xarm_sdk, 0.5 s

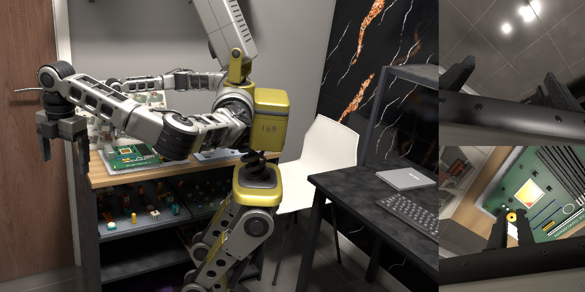R 533 -263 96, -1 0 -100, -100 8 1, 15. L 432 444 332, 0 0 -100, -92 38 0, 110. Base. Camera 37 1290 798, 4 -91 -41, -99 -7 7
right.set_servo_cartesian([532.9, -263.2, 96.3, 179.6, 0.0, -94.8])
right.set_gripper_position(116)
left.set_servo_cartesian([432.3, 443.5, 332.3, 180.0, 0.0, -112.4])
left.set_gripper_position(850)
base.move(0.0, 0.0, 0.0)

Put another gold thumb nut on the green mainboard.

right.set_servo_cartesian([581.0, -267.0, 73.6, 180.1, -0.2, -75.6])
right.set_gripper_position(80)
left.set_servo_cartesian([432.3, 443.8, 332.2, 180.0, 0.0, -112.4])
